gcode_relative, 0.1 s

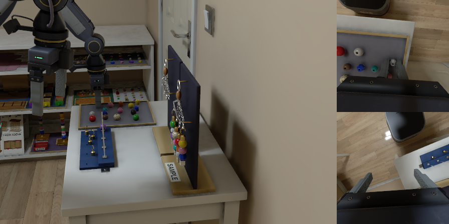R 377 -311 268, -11 2 -99, 30 95 -2, 110. L 473 307 15, 0 0 -100, 0 100 0, 18. Base. Camera 486 -1196 594, 15 91 -38, 99 -16 0

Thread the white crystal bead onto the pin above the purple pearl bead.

T2 G91 G1 X0.0 Y0.0 Z0.0 A0.0 B0.0 C0.0 S11.7
